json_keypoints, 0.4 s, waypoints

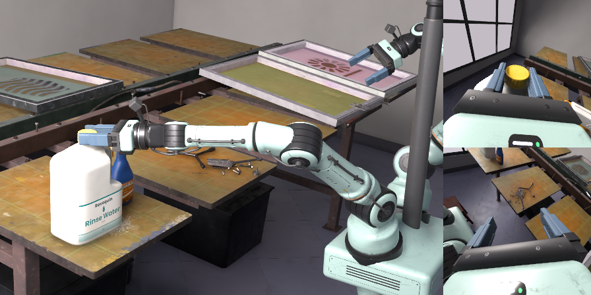R 215 -246 345, 58 60 -55, 81 -48 34, 94. L 556 621 265, 87 47 -11, 48 -88 0, 47. Camera -521 1710 868, 49 -78 -37, -82 -56 8
{"right": {"points": [144.8, -318.4, 410.0, 168.3, -218.8, 325.2, 260.8, -273.1, 363.8]}, "left": {"points": [451.0, 564.3, 277.5, 571.7, 591.8, 264.5, 540.0, 650.4, 264.6]}}

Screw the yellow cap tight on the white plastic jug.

{"right": {"points": [144.9, -318.9, 410.0, 168.5, -219.4, 325.2, 261.0, -273.7, 363.7]}, "left": {"points": [442.2, 587.9, 279.2, 564.7, 593.0, 266.3, 549.4, 647.5, 266.6]}}
